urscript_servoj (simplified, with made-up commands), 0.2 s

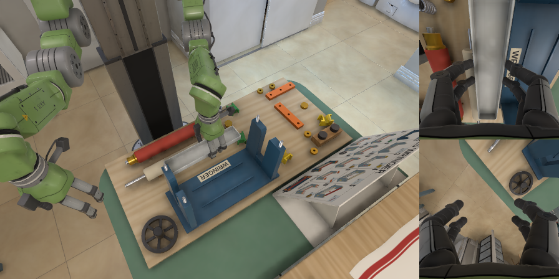R joints 20 2 77 38 105 165 36, 520 -356 259, 0 0 -100, 66 75 0, 90, tips 18 -53 147, 18 53 146, -18 53 146, -18 -53 146. L joints -23 -11 51 66 131 134 -26, 455 36 85, 0 -1 -100, 100 1 0, 51, tips 18 33 146, 18 -34 146, -18 -34 147, -18 33 147. Torso joints 835. Base. Camera 851 -181 800, -48 26 -83, 51 86 -3
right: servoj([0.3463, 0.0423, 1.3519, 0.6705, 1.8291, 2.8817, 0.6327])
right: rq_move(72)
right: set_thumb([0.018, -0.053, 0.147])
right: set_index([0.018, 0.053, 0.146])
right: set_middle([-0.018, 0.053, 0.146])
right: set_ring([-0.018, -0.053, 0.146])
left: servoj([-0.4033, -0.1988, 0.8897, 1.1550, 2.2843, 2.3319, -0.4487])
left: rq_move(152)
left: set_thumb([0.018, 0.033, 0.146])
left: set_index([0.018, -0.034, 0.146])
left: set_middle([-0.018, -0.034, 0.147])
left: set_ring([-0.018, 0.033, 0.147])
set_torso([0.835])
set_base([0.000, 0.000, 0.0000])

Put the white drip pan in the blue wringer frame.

right: servoj([0.3461, 0.0447, 1.3489, 0.6707, 1.8297, 2.8810, 0.6334])
right: set_index([0.018, 0.053, 0.147])
right: set_middle([-0.018, 0.053, 0.147])
right: set_ring([-0.018, -0.053, 0.147])
left: servoj([-0.3924, -0.1660, 0.8728, 1.1310, 2.2942, 2.3182, -0.4503])
left: rq_move(183)
left: set_thumb([0.018, 0.028, 0.145])
left: set_index([0.018, -0.026, 0.145])
left: set_middle([-0.018, -0.027, 0.146])
left: set_ring([-0.018, 0.026, 0.145])
